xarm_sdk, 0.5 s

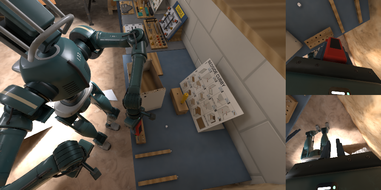R 327 -303 1115, -17 0 -98, 0 -100 0, 18. L 462 -83 1035, 12 -18 -98, -18 -97 16, 42. Base. Camera 567 -282 1712, -18 50 -85, 93 36 1
right.set_servo_cartesian([326.7, -303.1, 1114.6, 179.8, 10.0, -0.2])
right.set_gripper_position(137)
left.set_servo_cartesian([461.8, -82.7, 1035.1, 170.8, -8.5, -9.3])
left.set_gripper_position(323)
base.move(0.0, 0.0, 0.0)

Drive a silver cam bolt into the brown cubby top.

right.set_servo_cartesian([326.9, -302.9, 1114.9, 179.8, 10.0, -0.2])
left.set_servo_cartesian([460.7, -80.5, 1031.1, 171.9, -7.6, -9.4])
left.set_gripper_position(155)
base.move(-0.1, 0.3, 0.0)
